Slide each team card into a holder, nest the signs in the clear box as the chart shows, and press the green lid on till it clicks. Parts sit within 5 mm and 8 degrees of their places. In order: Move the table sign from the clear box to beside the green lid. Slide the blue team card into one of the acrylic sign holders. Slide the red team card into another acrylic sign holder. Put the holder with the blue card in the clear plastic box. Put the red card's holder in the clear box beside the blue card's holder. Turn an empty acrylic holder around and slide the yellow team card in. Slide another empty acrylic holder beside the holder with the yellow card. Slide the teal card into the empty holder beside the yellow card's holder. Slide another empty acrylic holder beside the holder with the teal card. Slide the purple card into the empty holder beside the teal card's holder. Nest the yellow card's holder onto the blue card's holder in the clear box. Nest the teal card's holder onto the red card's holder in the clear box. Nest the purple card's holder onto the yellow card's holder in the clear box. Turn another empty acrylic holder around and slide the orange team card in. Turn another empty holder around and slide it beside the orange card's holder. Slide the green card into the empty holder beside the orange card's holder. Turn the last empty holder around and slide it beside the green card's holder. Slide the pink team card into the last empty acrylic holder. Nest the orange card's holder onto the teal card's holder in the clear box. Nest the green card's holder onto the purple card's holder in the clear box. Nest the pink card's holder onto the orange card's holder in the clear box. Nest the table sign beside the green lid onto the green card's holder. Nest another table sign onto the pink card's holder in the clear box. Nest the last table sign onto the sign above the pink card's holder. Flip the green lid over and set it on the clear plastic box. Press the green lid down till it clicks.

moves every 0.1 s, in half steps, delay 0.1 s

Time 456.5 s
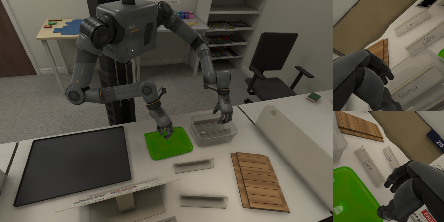C542 R508664392500600500563500423040t517518624i526575624m506575624r487540566e405636422 L581666420500600500477500597061t517511623i525433625m506433624r486433621e560609532

hold
hold
L499508499489500497500
L496514496479500495500
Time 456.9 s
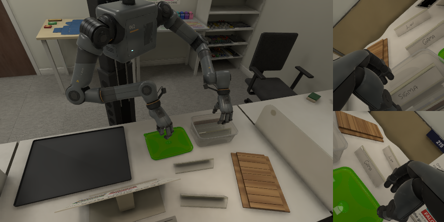C542 R508664392500600500563500422040t517518624i526575624m506575624r487540566e405636422 L581666420501600497477503597063t517513622i525433625m506433624r486433621e559610533

L493518498475500493500
L492516497472502493500
L490520495469502493500
L493520495471500491500
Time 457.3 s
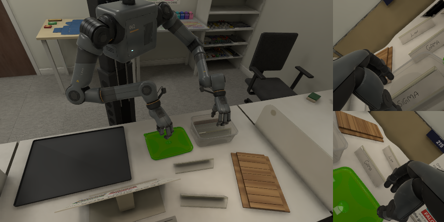C542 R508664392500600500563500423040t517518624i526575624m506575624r487540566e405636422 L580670418505597477478524594063t517513622i525433625m506433624r486433621e554618539

L492526497472500493500
L493530498476500494500
L494536500486500496500
L499536499
